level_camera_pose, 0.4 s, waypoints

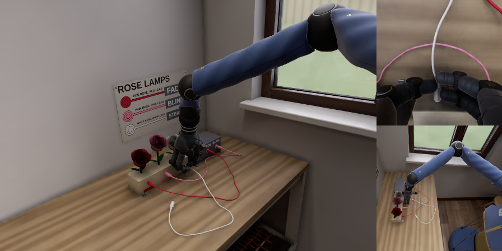R -38 547 891, -11 99 11, -75 -1 -66, 0, tips 0 -14 159, 15 3 160, -15 12 161. Base. Camera 583, -2 37 93, 100 6 0
R490637473489599511425499434000t500500500i500500500m500500500 B500500500

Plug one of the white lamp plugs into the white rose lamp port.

R490637473489599510425499434008t500495499i500511500m500505499
